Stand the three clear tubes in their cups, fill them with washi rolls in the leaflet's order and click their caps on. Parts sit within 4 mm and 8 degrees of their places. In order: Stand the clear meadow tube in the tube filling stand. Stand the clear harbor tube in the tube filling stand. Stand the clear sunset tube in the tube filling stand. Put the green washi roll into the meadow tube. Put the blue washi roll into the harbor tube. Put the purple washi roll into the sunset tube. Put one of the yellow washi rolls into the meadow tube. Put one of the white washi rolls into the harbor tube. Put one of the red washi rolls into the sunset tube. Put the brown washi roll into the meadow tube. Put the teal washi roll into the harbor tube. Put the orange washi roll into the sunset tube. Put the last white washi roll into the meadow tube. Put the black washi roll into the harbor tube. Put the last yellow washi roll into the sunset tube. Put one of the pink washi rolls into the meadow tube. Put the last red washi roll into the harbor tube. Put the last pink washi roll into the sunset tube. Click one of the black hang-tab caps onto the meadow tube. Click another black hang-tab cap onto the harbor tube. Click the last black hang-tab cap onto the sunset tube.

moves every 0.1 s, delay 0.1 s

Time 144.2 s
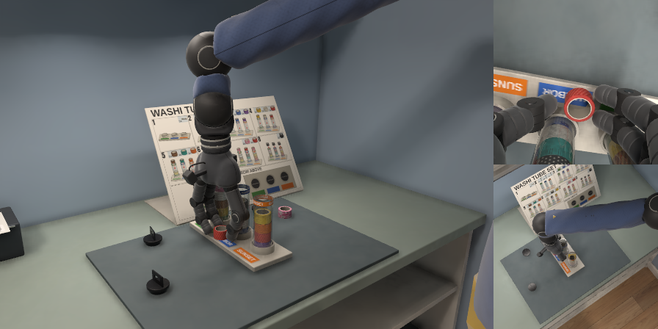C517 R490597458505600507430499572039t500468677i515530678m485530678e582463446

Rt500505500i500494500m500495500
Rt500505500i500494500m500495500
Rt500505500i500494500m500495500
Rt500500499i500498500m500499500
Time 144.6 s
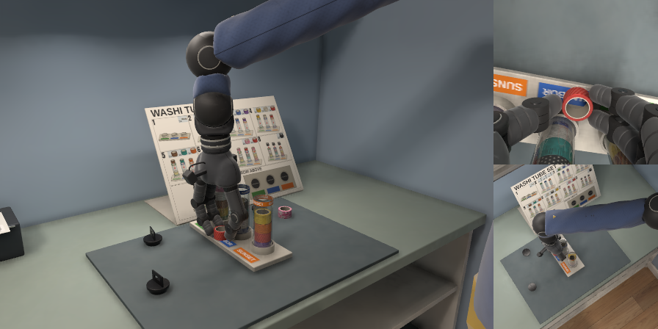C517 R490597458505600507430498572027t500474677i515523679m485525678e582463446

Rt500504499i500497499m500497499
Rt500508497i500494497m500494498
Rt500511496i500493497m500492497
Ri500493497
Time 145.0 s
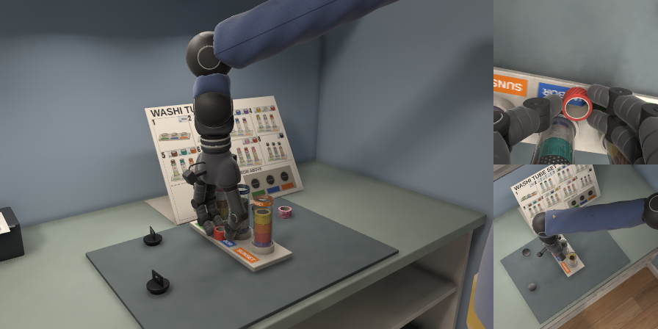C517 R490597458505600507430498572024t500475676i515521678m485523678e582463446

Rt500510497i500493498
Rm500492498
hold
hold
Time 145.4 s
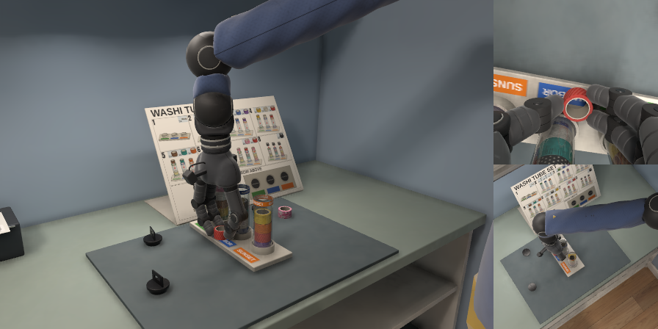C517 R490597458505600507430498572023t500476676i515521678m485523678e582463446

hold
hold
R499496498
R498491497
R497484496501499500500
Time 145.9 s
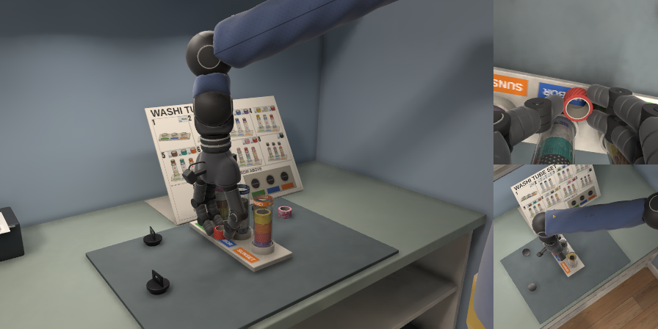C517 R490596458505600507430498572023t500476676i515521678m485523678e583463446

R495476494500497500500
R495468493500493500500
R495461494500488500500e498474502
R496457495500484500500
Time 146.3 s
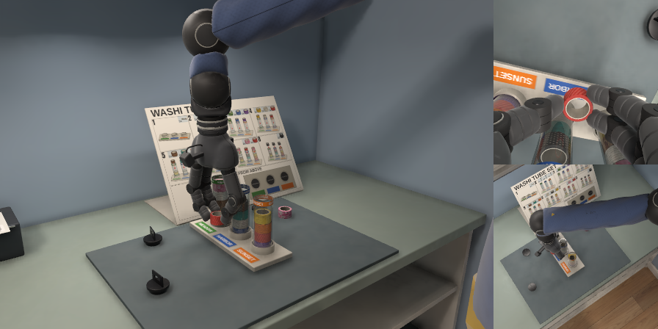C517 R488585456504600508425498566023t500476676i515521678m485523678e583458446

R498456497499480499500
R505460500499478499500
R514466504500478500500e520472503
R522477506500477500500
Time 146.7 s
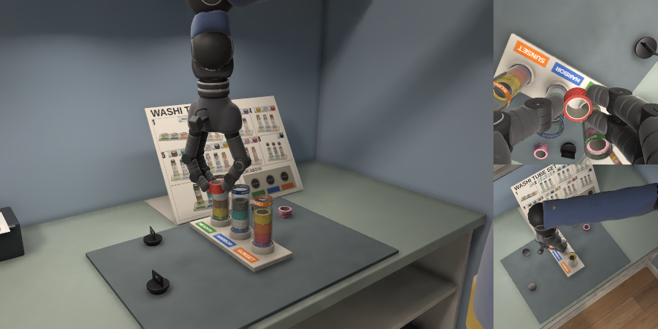C517 R490566456501600509407498537023t500476676i515521678m485523678e590441448

R526490509500476500500
R524503509500478499500
R518509507500481499500
R509508503500487500500
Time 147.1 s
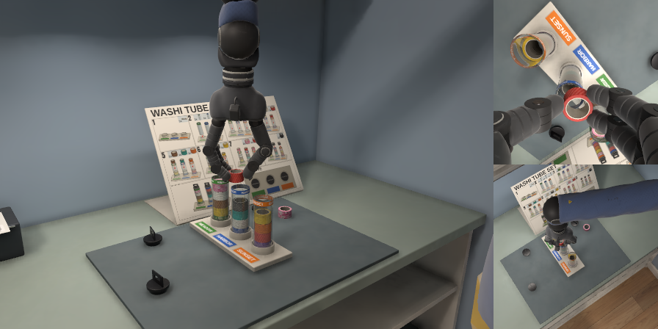C517 R500566460499600509400498505023t500476676i515521678m485523678e600437450

R503503500500494500500
hold
hold
hold
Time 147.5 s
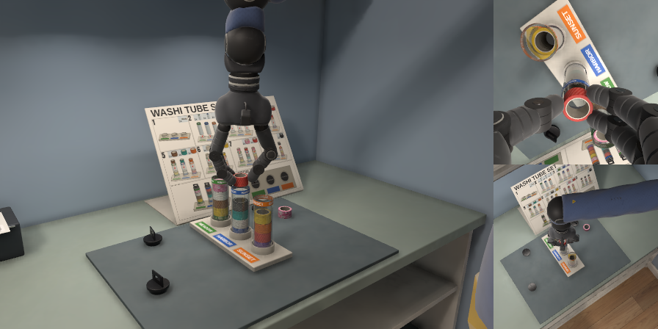C517 R501567461498600508400498499023t500476676i515521678m485523678e601437450

R500500499
R499502499
R499504498
R499504498501500500500
R499503498
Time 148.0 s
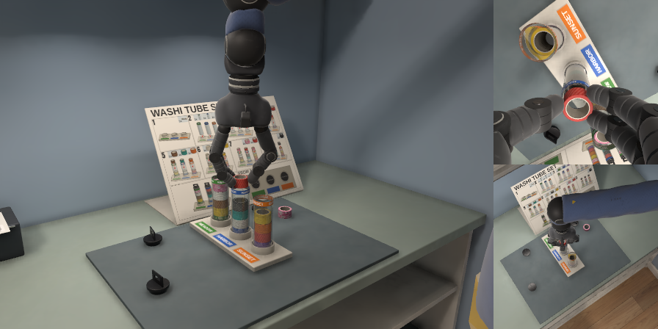C517 R501569461498600509400498500023t500476676i515521678m485523678e600439450

hold
R500499499
hold
hold
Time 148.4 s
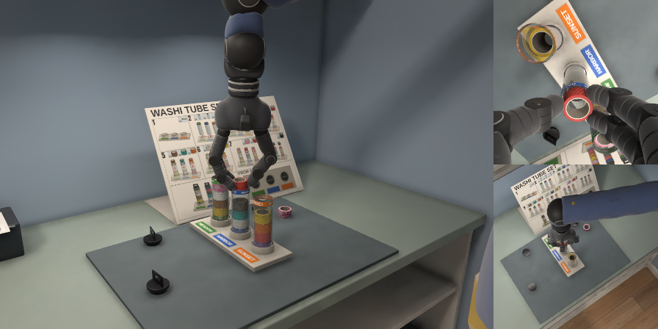C517 R501570461498600509400498500023t500476676i515521678m485523678e600439450

R500499498t500505499i500496499m500495499
R500500498t500501500i500499500m500499500
Rt500499500i500501500m500501500
R499499499t500498500i500503500m500503500
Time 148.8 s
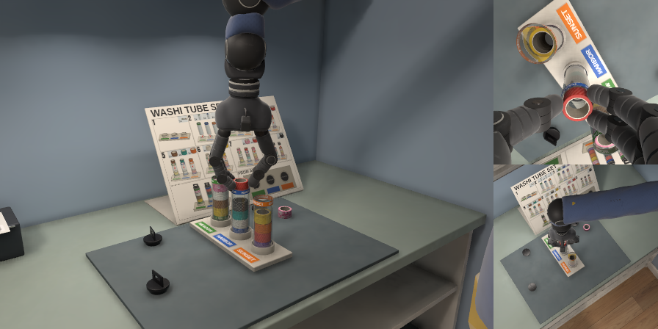C517 R501570461498600509400498500025t500475677i515521678m485524679e600439450

Rt500497500i500504500m500504500
Rt500493500i500509500m500507500
Rt500494500m500505500
Ri500505500
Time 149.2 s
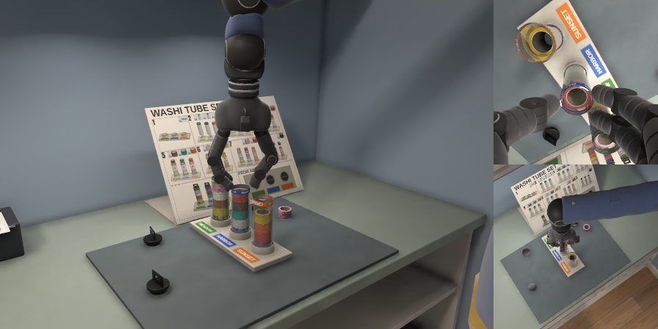C517 R501570461498600509400498500039t500469677i515529678m485530679e600439450

R501497500
R505491504500499500500
R510486510499497500500
R518486520499494499500
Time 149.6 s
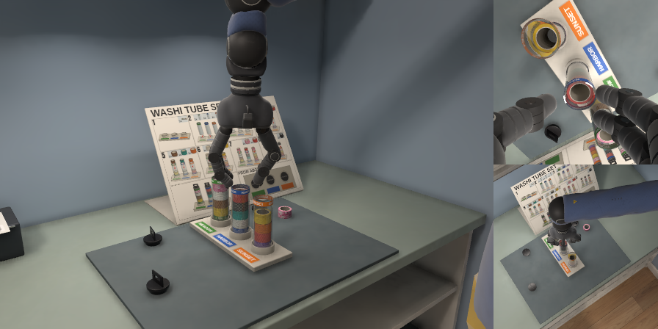C517 R502568463498600509400498499041t500467677i515531678m485531679e602439450

R525491528499492499500
R528502532498492499500
R529513532498491499500
R527522530498491499500e511513501
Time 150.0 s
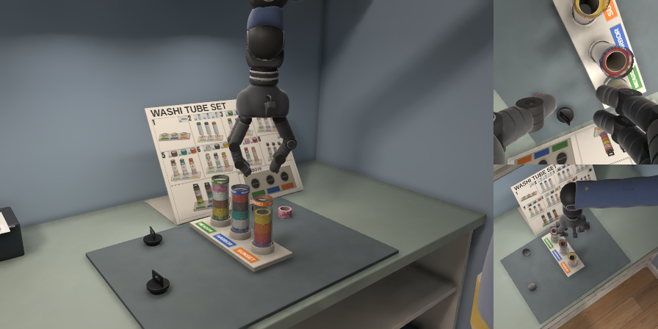C517 R512567475499600506401499487041t500467677i515531678m485531679e610437451

R524526527499491499500e507515501
R522529524499491499500e503517501
R520532522499490499500e498519501
R517536519499490500500e497523501
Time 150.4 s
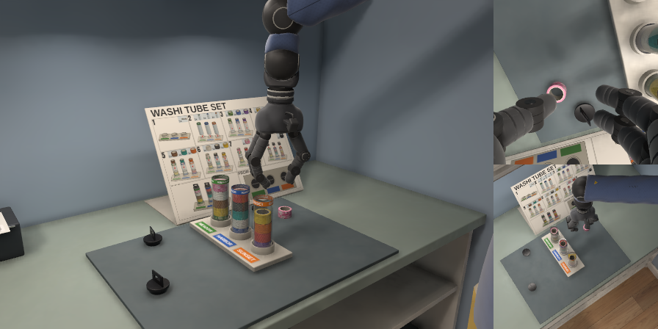C517 R523580488500600503404500473041t500467677i515531678m485531679e614442452

R515534516499491500500e495522501
R511526511499492500500
R506518505500494500500
R502508501500497500500
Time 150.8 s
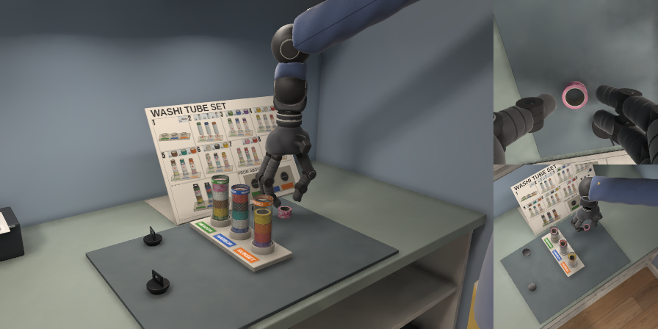C517 R528594495500600500408500460041t500467677i515531678m485531679e612451452

hold
R499498499501500500500
hold
hold
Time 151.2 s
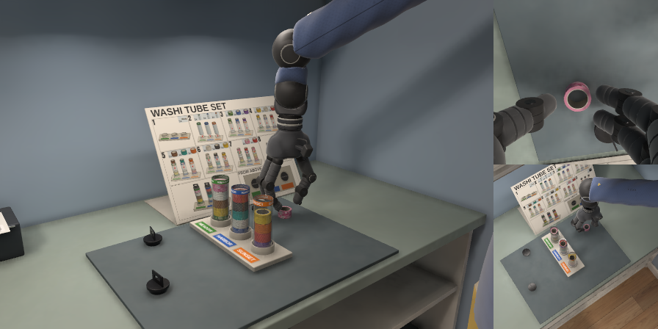C517 R528595495500600500409500459041t500467677i515531678m485531679e612451452

R499505498t500505500i500494500m500494500
R499511498
R500512498t500505500i500494500m500494500
R500508499t500505500i500494500m500494500
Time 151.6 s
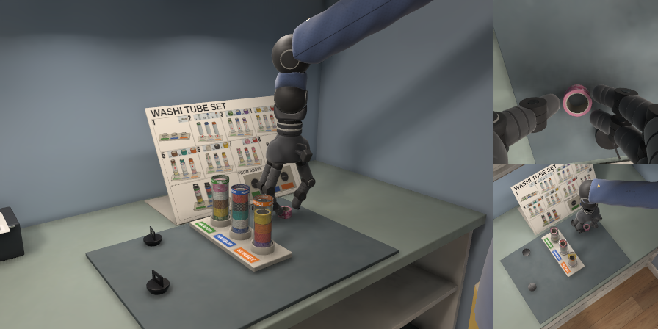C517 R528599495500600500409500459031t500472677i515526678m485526679e611454452

R500504499t500505500i500494500m500494500
Rt500505500i500494500m500494500
Rt500503499i500498499m500497499
Rt500506498i500495498m500495498
Rt500510496i500493497m500493497
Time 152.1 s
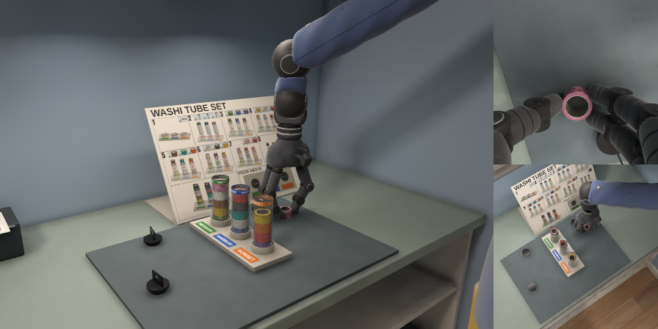C517 R528600495500600500409500459025t500475677i515522679m485522679e611455452

R499498497t500510496i500492497
R496492491500499500500t500511496i500491497m500492497
R494485483500498500500
R491474475500497500500t500510497
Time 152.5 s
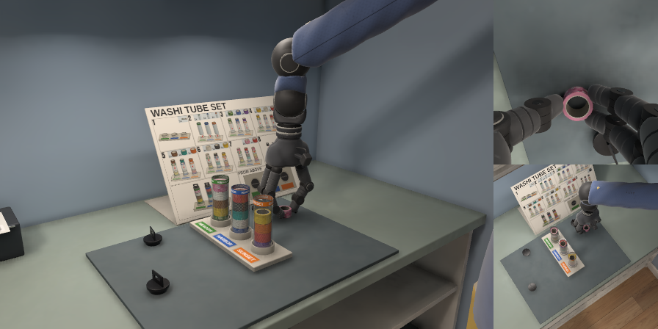C517 R528599493500600500409500458023t500476676i515522678m485521678e611454452

R489465469500497499500e500476500
R488459467500496499500
R487458467499495500500
R487458466499495500500
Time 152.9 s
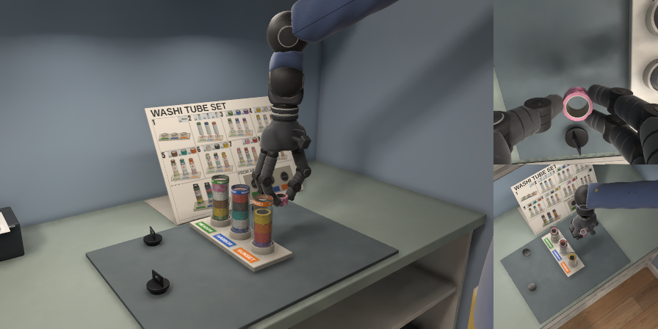C517 R523582478499600501412500453023t500476676i515522678m485521678e614442452

R488461465499496499500e498477498
R485465461499495499500e496479498
R484470458499495499500e493484498
R483482455499495499500e489492499
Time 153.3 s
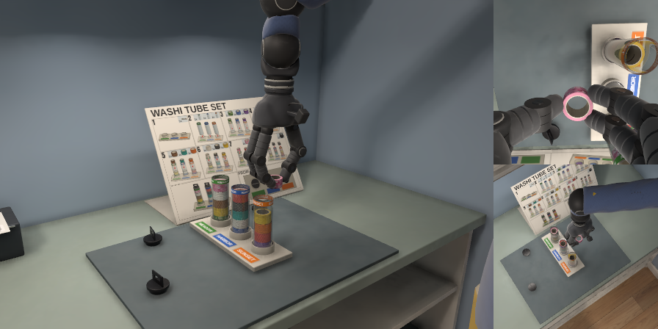C517 R518568462500600501416500446023t500476676i515522678m485521678e614432451

R484492456499496500500e486497499
R487501463499496500500
R491505475499496500500
R495504487
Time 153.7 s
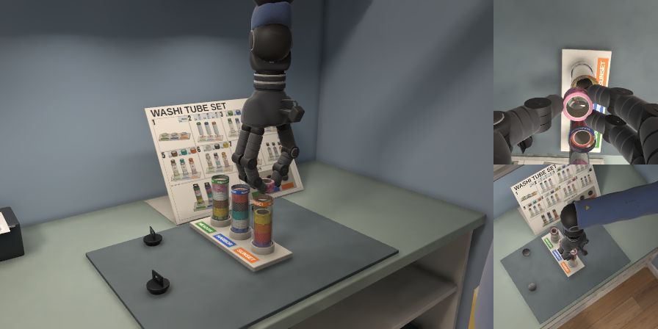C517 R513566448500600500419500442023t500476676i515522678m485521678e610431450

hold
hold
hold
hold
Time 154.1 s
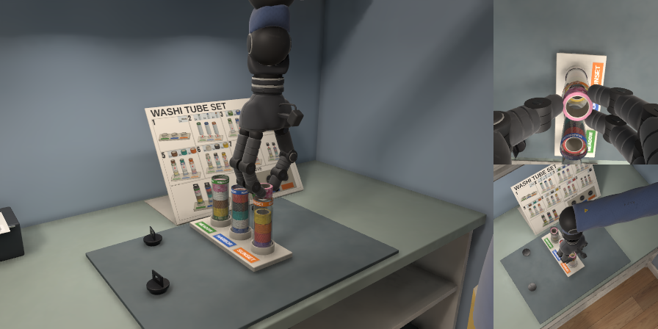C517 R512568446500600500419500441023t500476676i515522678m485521678e609432450

R499500499
R499502499
R499503499
R500504499
hold
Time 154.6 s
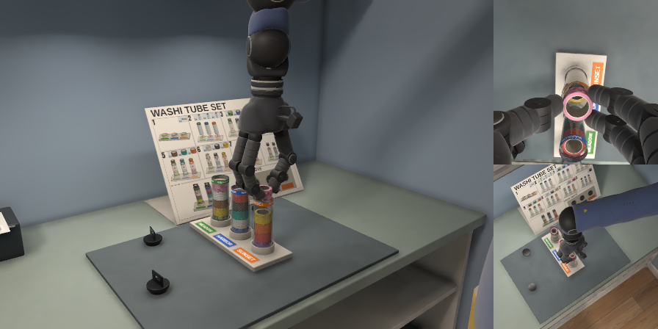C517 R512569446500600500419500441023t500476676i515522678m485521678e608433450

hold
R499499498
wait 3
Rt500506498i500495498m500496499
Rt500501500i500499500m500499500
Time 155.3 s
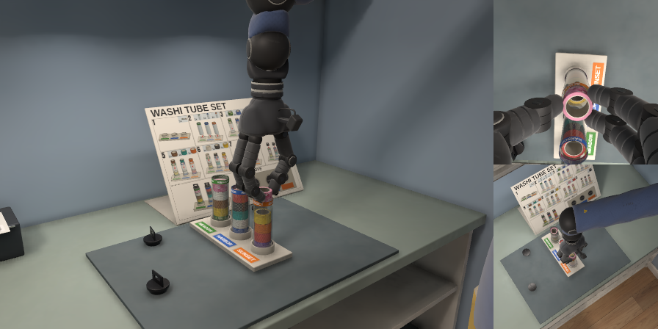C517 R512570446500600500419500441023t500476676i515522678m485521678e608433450

R500500499t500499500i500501500m500501500
Rt500498500i500503500m500503500
Rt500497500i500504500m500504500
R499498498t500494500i500507500m500507500
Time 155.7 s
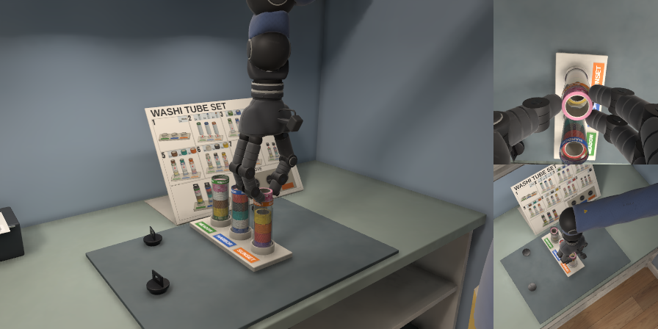C517 R512570446500600500419500441028t500473677i515524678m485523678e608434450

hold
Rt500497500i500503500
hold
R500495503t500506500i500494500m500495500
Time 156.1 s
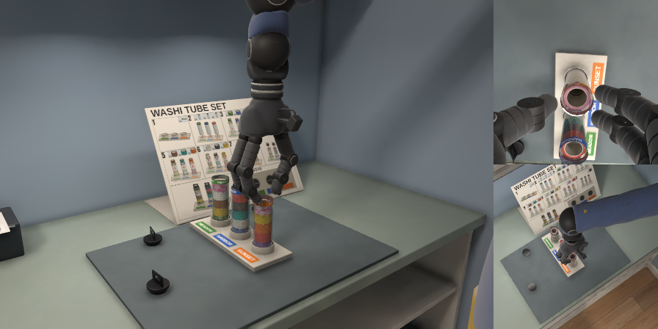C517 R512570446500600500419500441039t500468677i515530678m485529678e608434450

R500489511501499500500
R501485524501497500500t500506500i500494500m500495500
R501485537500496499500t500506500i500495500m500495500e501492499
R502491546500495499500t500503499i500497499m500498499e496495499
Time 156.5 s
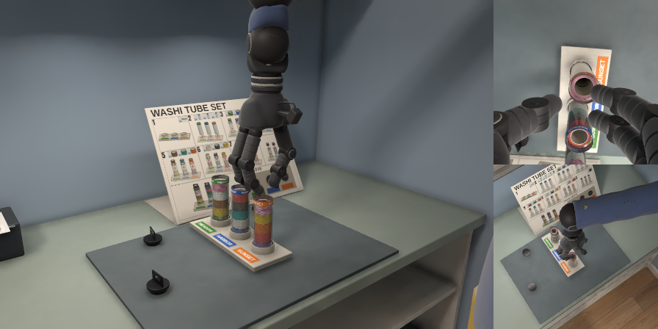C517 R512566451500600500420500439028t500474677i515525678m485525678e609431450

R501500551500494500500t500506498i500495498m500495499e494502500
R501510551501494500500t500502500i500498500m500499500e490510501
R502518549501495500500t500505499i500496499m500497499e486515501
R501524545501494500500t500507498i500495499m500495499e483520501
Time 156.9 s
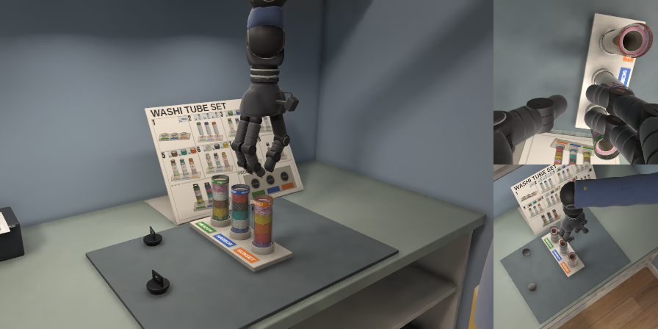C517 R512567473500600499426500433018t500480676i515520677m485521677e606431450

R502528542501494500500t500498501i500501501m500500501e479522500
R501533538502494500500i500503501
R501536533502494501500e483538500
R500532525502495501500m500501500
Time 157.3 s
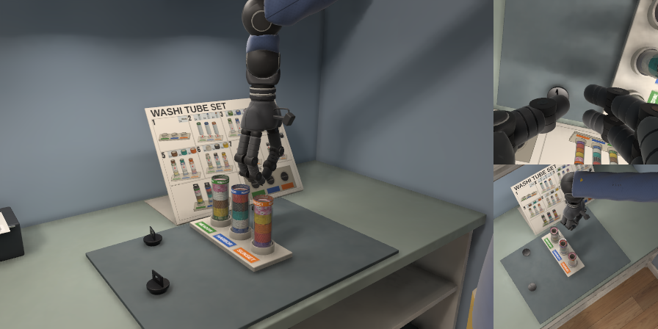C517 R512579492501600499432500427016t500480676i515519678m485519678e598440450

R501526516501496500500t500499500e489532499
R500515508501497500500e490521498
R500506501e495513499
R498497500e496504499
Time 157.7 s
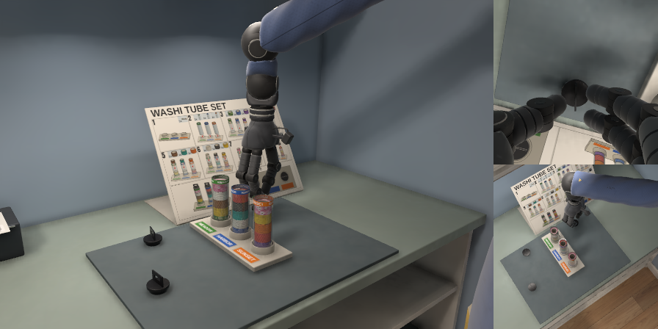C517 R513591501500600499437499422020t500478677i515520678m485520678e594451449

Re496506500
hold
hold
R500507498t500505500i500495500m500495500
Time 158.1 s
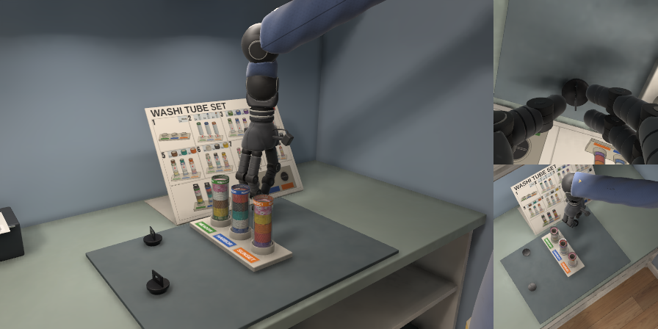C517 R512591501500600500437500422020t500478677i515520678m485520678e594451449

R500514498501501500500
R500514499t500505500i500495500m500495500e492514500
R500509499t500505500i500495500m500495500e492508499
R499504498t500505500i500495500m500495500e493506499
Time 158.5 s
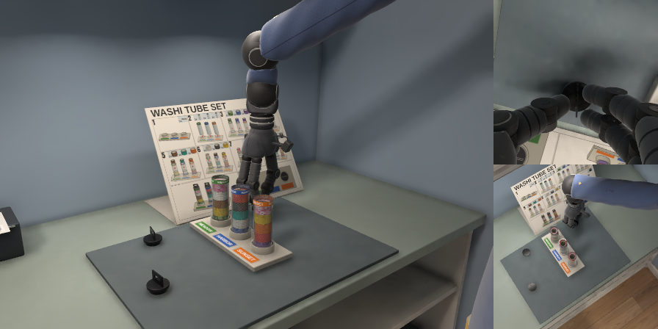C517 R512596501500600500436500423009t500483677i515515678m485515678e592454449

Rt500505500i500495500m500495500
Rt500505500i500495500m500495500
Rt500505500i500495500m500495500
R500499499t500503498i500498499m500498499
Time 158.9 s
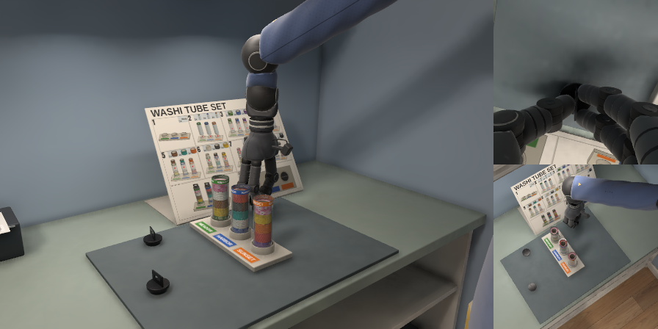C517 R512597501500600501436500423000t500488677i515511679m485510679e592455449

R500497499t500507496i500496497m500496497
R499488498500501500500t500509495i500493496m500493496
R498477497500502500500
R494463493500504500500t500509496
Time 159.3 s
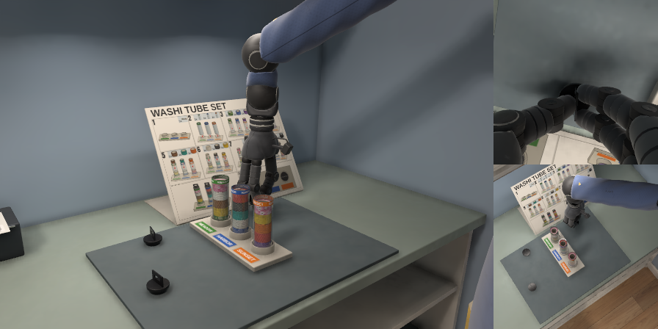C517 R512596501500600501436500423000t500490676i515510678m485510678e593454449

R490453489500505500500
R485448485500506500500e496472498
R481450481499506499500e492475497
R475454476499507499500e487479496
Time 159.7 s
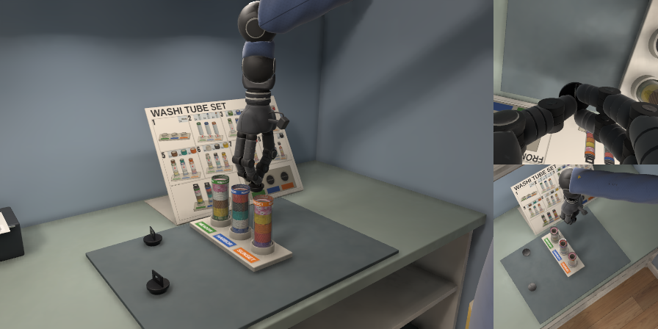C517 R509578497499600501431500428000t500490676i515510678m485510678e596443449

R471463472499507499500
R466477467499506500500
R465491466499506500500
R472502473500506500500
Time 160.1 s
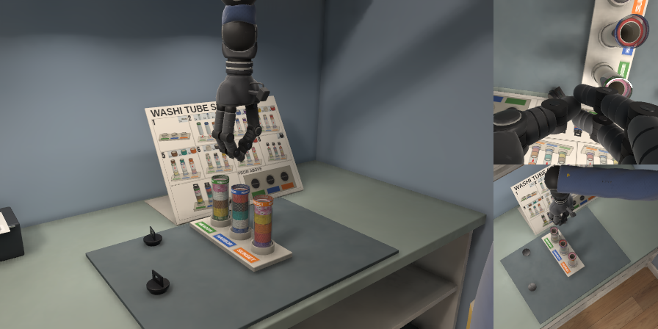C517 R497562486500600501424500435000t500494674i515507676m485507676e592435448

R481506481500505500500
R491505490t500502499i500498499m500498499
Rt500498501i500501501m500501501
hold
